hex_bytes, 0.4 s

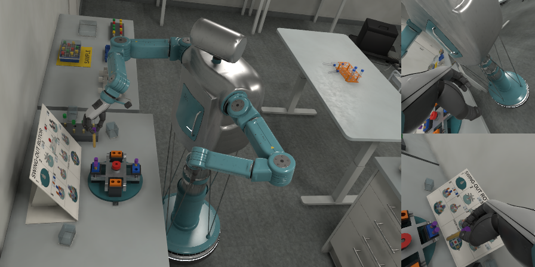R -249 1079 1206, -2 100 -2, -79 -3 -61, 7, tips 16 35 124, 21 57 125, 4 58 125. L 163 1126 1069, 0 100 0, 13 0 -99, 53, tips 15 -13 124, 21 -81 125, 4 -81 125. Base. Camera 1329, 12 64 76, 98 -18 0

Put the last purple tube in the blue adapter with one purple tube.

C4449C7E57E4805898FFF80080080080080080080080080080080080080080080072B800800800800800800800800800800800800
